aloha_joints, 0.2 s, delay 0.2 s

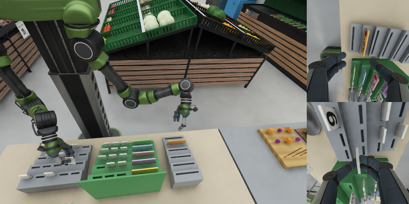R joints -45 0 121 -23 -76 -134, 431 83 978, 14 26 -95, -99 2 -14, 2, tips 0 -8 145, 12 10 146, -12 11 146. L joints 80 24 96 54 -107 129, 279 681 1018, 17 -17 -97, 99 5 17, 56, tips 0 37 145, 12 -36 147, -12 -35 146. Torso joints 671. Base. Camera 763 442 1730, -68 11 -72, 10 99 5
[1.391, 0.416, 1.679, 0.934, -1.860, 2.244, 0.44, 0.000, 0.037, 0.145, 0.012, -0.036, 0.147, -0.012, -0.035, 0.146, -0.779, -0.003, 2.117, -0.410, -1.332, -2.332, 0.01, 0.000, -0.008, 0.145, 0.012, 0.010, 0.146, -0.012, 0.011, 0.146, 0.671, 0.000, 0.000, 0.000]

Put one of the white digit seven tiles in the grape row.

[1.392, 0.414, 1.682, 0.935, -1.861, 2.245, 0.44, 0.000, 0.037, 0.145, 0.012, -0.036, 0.147, -0.012, -0.036, 0.146, -0.855, 0.322, 1.879, -0.380, -1.504, -2.318, 0.00, 0.000, -0.001, 0.141, 0.012, 0.004, 0.144, -0.012, 0.005, 0.144, 0.671, 0.000, 0.000, 0.000]
